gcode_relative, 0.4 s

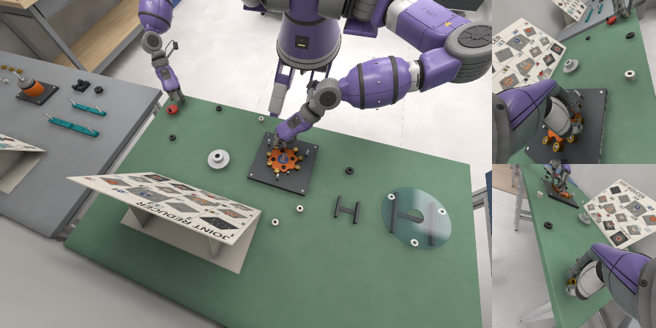R 341 -431 18, 0 0 -100, 71 70 0, 11, tips 15 32 124, 24 57 126, 6 59 125, -10 40 66. L 440 63 49, -3 3 -100, -64 77 4, 18, tips 15 -29 124, 24 -62 125, 6 -63 125, -10 -43 56. Base. Camera 876 135 696, -42 -24 -88, -36 93 -8

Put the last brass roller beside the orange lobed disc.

T1 G91 G1 X0.0 Y0.0 Z0.0 A0.0 B0.0 C0.0 S0.0
T1 M100 (thumb) 0.9 11.7 -4.3
T1 M100 (index) -1.5 -5.0 -2.0
T1 M100 (middle) 0.1 -4.1 -2.3
T1 M100 (ring) 0.0 0.0 -3.1
T2 G91 G1 X-9.4 Y50.3 Z32.8 A-0.7 B-0.3 C8.5 S48.6
T2 M100 (thumb) -0.1 14.7 -0.1
T2 M100 (index) 0.0 -16.5 -0.1
T2 M100 (middle) 0.0 -17.0 -0.1
T2 M100 (ring) 0.0 1.5 8.1
